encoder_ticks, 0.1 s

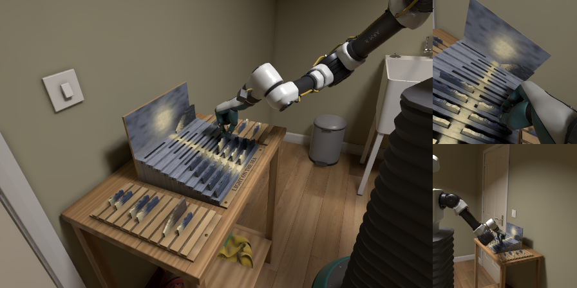R joints -10 45 108 4 -79 82, 387 -511 938, 12 -3 -99, 42 -90 8, 0, tips 15 36 125, 17 51 125, 6 44 64, -10 41 58, -22 41 52. Torso joints 437. Base. Camera 800 117 1354, -44 -73 -52, -84 54 -6
1929,2555,3279,2090,1146,2985,0,15,36,125,17,51,125,6,44,64,-10,41,58,-22,41,52,437,0,0,2048

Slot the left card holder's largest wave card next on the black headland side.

1932,2551,3277,2087,1146,2981,0,16,46,122,17,49,123,6,44,64,-10,42,58,-21,41,53,437,0,0,2048
